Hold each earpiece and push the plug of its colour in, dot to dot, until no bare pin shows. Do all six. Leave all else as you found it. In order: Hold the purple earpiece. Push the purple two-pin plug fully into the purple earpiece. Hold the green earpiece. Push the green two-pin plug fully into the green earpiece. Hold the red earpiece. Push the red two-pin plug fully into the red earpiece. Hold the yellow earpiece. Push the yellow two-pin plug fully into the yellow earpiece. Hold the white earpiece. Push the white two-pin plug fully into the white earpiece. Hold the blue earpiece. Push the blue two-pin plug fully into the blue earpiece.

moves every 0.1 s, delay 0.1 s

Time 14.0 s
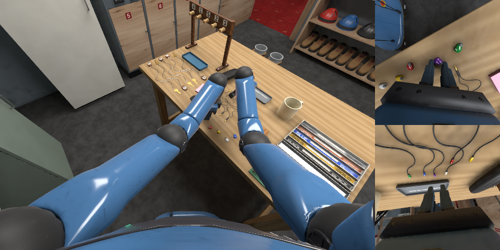C556 R584660423542578546427498569017e556623316 L524669381490600500499500600020e487609314

L507467519502496480500
R499498500 L509467523503495476500
L508475518503496480500
R500500500 L504486510502498488500
L502493505
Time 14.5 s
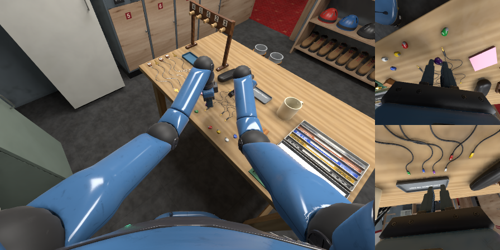C556 R584659423545576546429500570017e555622317 L528654390524597505491497600020e479611317

hold
L500500500500500499500
hold
L499500500500500500500
L500499500
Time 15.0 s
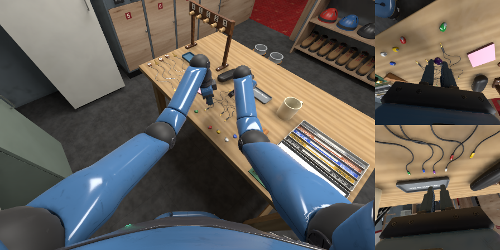C556 R584659423545576546429500570017e555622317 L528652392528596506491497599020e478611317

R499502499501500499500
R499506498503500497500
R499513497507500493500
R498518497509500491500
R497518497508499492500
